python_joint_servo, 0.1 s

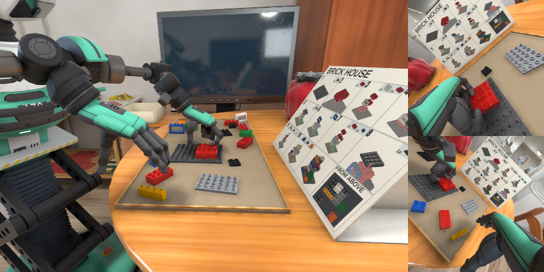R joints 106 45 -88 121 -114 65 -133, 499 -27 100, 0 0 -100, 82 57 0, 96, tips 15 -12 123, 21 106 124, 4 106 125, -13 107 122, -28 104 102. L joints 85 71 -78 127 42 -78 79, 523 251 32, 3 0 -100, -95 -31 -3, 19, tips 16 -23 106, 17 -71 108, 6 -45 64, -10 -43 57, -22 -41 52. Torso joints 136. Base. Camera 778 -288 287, -40 85 -34, 91 42 -3
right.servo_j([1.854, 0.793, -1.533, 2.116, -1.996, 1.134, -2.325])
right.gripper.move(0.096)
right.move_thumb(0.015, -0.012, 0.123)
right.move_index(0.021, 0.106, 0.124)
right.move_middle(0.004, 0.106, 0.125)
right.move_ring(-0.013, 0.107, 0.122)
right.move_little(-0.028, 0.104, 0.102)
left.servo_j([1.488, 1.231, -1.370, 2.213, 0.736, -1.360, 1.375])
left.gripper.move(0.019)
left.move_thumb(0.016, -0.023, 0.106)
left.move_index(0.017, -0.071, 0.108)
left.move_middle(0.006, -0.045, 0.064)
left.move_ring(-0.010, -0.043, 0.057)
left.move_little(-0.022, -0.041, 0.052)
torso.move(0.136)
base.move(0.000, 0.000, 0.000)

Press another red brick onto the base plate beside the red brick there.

right.servo_j([1.854, 0.788, -1.534, 2.109, -1.994, 1.134, -2.328])
left.servo_j([1.470, 1.225, -1.379, 2.191, 0.737, -1.341, 1.372])
left.gripper.move(0.005)
left.move_thumb(0.017, -0.028, 0.105)
left.move_index(0.018, -0.065, 0.106)
left.move_middle(0.006, -0.045, 0.063)
left.move_little(-0.022, -0.041, 0.051)
